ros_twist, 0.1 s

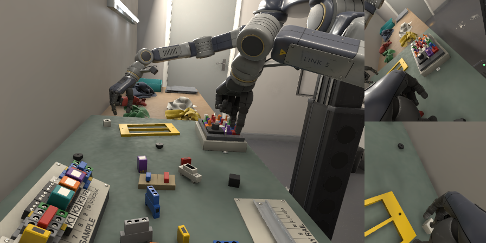R 628 -187 918, -1 0 -100, 74 67 0, 26, tips 15 18 125, 15 75 125, 7 44 74, -10 40 66, -21 39 60. L 282 207 1002, 0 0 -100, 0 100 0, 21, tips 15 -21 124, 15 -72 126, 6 -43 74, -10 -40 66, -21 -39 60. Base. Camera 470 817 1179, -8 -96 -28, -99 6 8

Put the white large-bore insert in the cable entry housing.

right_twist: {linear: {x: 0.110, y: -0.007, z: -0.012}, angular: {x: 0.07, y: 0.02, z: -0.76}}
right_gripper: {position: 0.026}
right_thumb: {thumb_x: 0.000, thumb_y: 0.000, thumb_z: 0.000}
right_index: {index_x: 0.000, index_y: 0.000, index_z: 0.000}
right_middle: {middle_x: 0.000, middle_y: 0.000, middle_z: 0.000}
right_ring: {ring_x: 0.000, ring_y: 0.000, ring_z: 0.000}
right_little: {little_x: 0.000, little_y: 0.000, little_z: 0.000}
left_twist: {linear: {x: 0.000, y: 0.000, z: 0.000}, angular: {x: 0.00, y: 0.00, z: 0.00}}
left_gripper: {position: 0.021}
left_thumb: {thumb_x: 0.000, thumb_y: 0.000, thumb_z: 0.000}
left_index: {index_x: 0.000, index_y: 0.000, index_z: 0.000}
left_middle: {middle_x: 0.000, middle_y: 0.000, middle_z: 0.000}
left_ring: {ring_x: 0.000, ring_y: 0.000, ring_z: 0.000}
left_little: {little_x: 0.000, little_y: 0.000, little_z: 0.000}
cmd_vel: {linear: {x: 0.000, y: 0.000}, angular: {z: 0.00}}
